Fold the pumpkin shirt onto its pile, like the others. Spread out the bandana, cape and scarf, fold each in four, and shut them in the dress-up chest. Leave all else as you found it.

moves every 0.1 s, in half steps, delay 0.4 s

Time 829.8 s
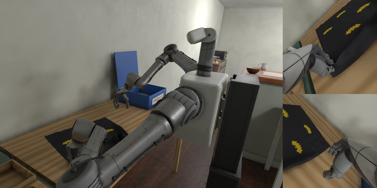C518 R470626565517598493409518538066t512510634i525592635m506592635r489592632e555526593 L434649436513598488571482432000t517459634i526448635m505449635r489449632e470589339

R456542507501512501500 Lt506457476
R463542506501512501500e457536480 Lt506457476
R470546504501512501500e460538480 Lt506457476
R477546503500512503500e466542483 Lt506457476
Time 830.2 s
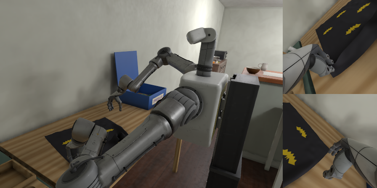C518 R458633567516598492413518546066t512510634i525592635m506592635r489592632e544533590 L434649436513598488571482432000t517459634i526448635m505449635r489449632e470589339

R487544501500510503500 Lt506457476
R493538501501508501500 Lt506457476
R497532500501508501500 Lt506457476
R500520500 Lt506457476
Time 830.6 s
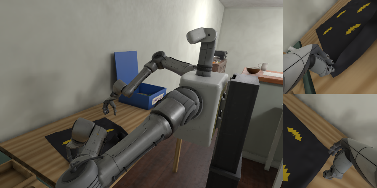C518 R449642568515598491417518554066t512510634i525592635m506592635r489592632e535540585 L434649436513598488571482432000t517459634i526448635m505449635r489449632e470588339

R503508500 Lt506457476
Lt506457476
Lt506457476
Lt506457476
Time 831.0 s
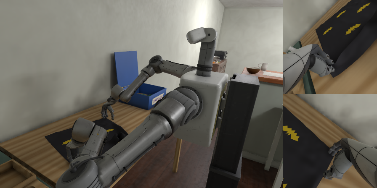C518 R447651568514598490421518559066t512510634i525592635m506592635r489592632e531548584 L434649436513598488571482432000t517459634i526448635m505449635r489449632e470588339

R501500501 L506498503t506457476
R497500506i500499500 L509498506t506457476
R493500510499498499500 L511498508500498500500t506457476
R492500514499496499500i501500500 L516498513500496500500t506457476
R489500517500494500500m501502500 L520500514500496500500t506457476
